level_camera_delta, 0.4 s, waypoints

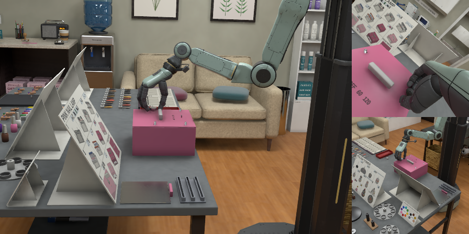R -77 441 1698, 0 100 0, -97 0 -25, 32, tips 29 31 148, 27 82 149, 5 83 150, -17 84 145. Base. Camera 577, 1 27 96, 100 -4 0

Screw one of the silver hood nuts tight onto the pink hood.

R500504503499451500489t491504500i500494500m500494500r500496500 B500500500
